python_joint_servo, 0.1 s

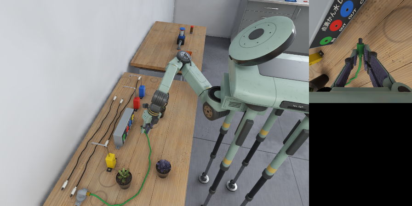R joints 52 109 -77 136 -85 78 133, 595 137 67, 29 10 -95, -66 -70 -28, 15. Torso joints 618. Base. Camera 395 866 975, 15 -72 -68, -97 -22 2
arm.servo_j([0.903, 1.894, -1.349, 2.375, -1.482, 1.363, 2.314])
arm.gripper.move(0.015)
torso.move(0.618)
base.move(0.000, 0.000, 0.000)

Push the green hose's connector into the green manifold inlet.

arm.servo_j([0.864, 1.887, -1.366, 2.352, -1.498, 1.356, 2.167])
arm.gripper.move(0.000)
